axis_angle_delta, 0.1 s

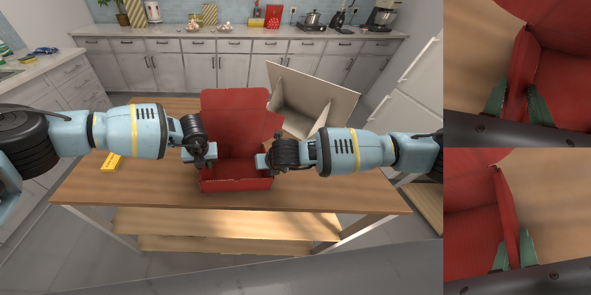R 515 -218 28, 48 -3 -88, -7 -100 0, 9. L 523 12 52, 21 -8 -98, -6 -100 7, 31. Base. Head -7 46. Camera 147 -9 534, 69 -8 -72, -11 -99 0

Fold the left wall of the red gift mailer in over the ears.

right position: 0.0 0.1 -0.4; rotation: 0.09 -0.99 -0.08 0.9; gripper: 0.1
left position: 0.3 0.0 -1.1; rotation: 0.30 -0.95 0.05 9.9; gripper: 3.1
base: 0.0 0.0 0.0
